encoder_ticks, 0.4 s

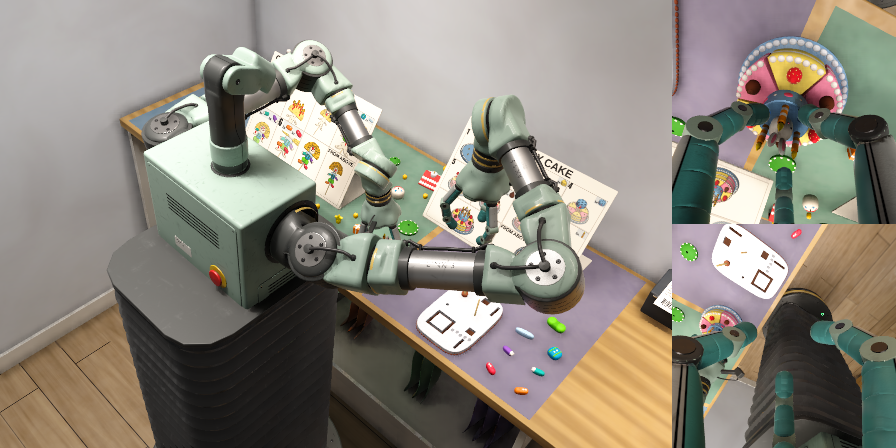R joints 131 67 -98 124 -109 134 7, 331 -329 1171, 0 0 -100, -100 -5 0, 53, tips 0 -35 147, 30 17 147, -30 18 146. L joints 99 1 -120 106 -117 63 -125, 416 -72 876, 13 -12 -98, -79 59 -18, 58, tips 0 23 147, 20 -11 147, -56 -33 147. Torso joints 386. Base. Camera -528 -752 2018, 54 49 -68, 70 -72 4
3541,2812,937,3455,803,3573,2130,53,0,-35,147,30,17,147,-30,18,146,3179,2060,680,3258,716,2766,620,58,0,23,147,20,-11,147,-56,-33,147,386,0,0,2048

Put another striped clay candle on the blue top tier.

3541,2811,937,3456,803,3573,2131,53,0,-35,147,30,17,147,-30,18,146,3241,2131,710,3337,754,2795,653,58,0,22,146,20,-11,147,-56,-32,147,386,0,0,2048
